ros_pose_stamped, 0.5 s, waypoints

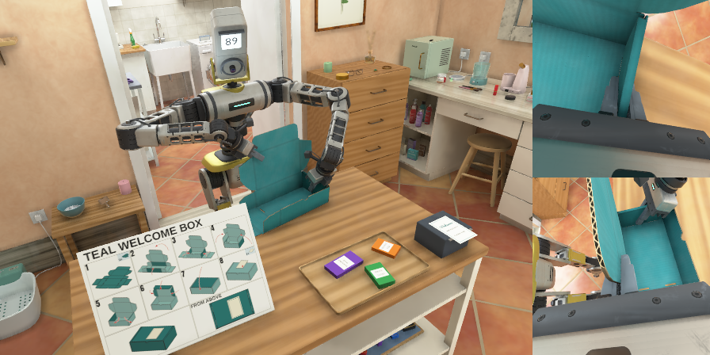R 346 -66 204, -1 71 -70, 100 6 5, 2. L 406 135 27, -48 -3 -88, -8 100 0, 10. Base. Camera 1406 -639 800, -76 43 -49, 52 85 -6
right_pose: {position: {x: 0.3460, y: -0.0660, z: 0.2043}, orientation: {x: -0.626, y: -0.678, z: -0.279, w: 0.266}}
right_gripper: {position: 0.0025}
left_pose: {position: {x: 0.4064, y: 0.1346, z: 0.0269}, orientation: {x: 0.037, y: -0.968, z: 0.008, w: 0.248}}
left_gripper: {position: 0.0102}
base: {forward: 0.0000, left: 0.0000, turn_left: 0.000}

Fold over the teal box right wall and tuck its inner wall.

right_pose: {position: {x: 0.3510, y: -0.0651, z: 0.2023}, orientation: {x: -0.627, y: -0.676, z: -0.279, w: 0.268}}
right_gripper: {position: 0.0004}
left_pose: {position: {x: 0.4076, y: 0.1354, z: 0.0284}, orientation: {x: 0.036, y: -0.962, z: 0.011, w: 0.270}}
left_gripper: {position: 0.0071}
base: {forward: 0.0002, left: 0.0000, turn_left: 0.000}
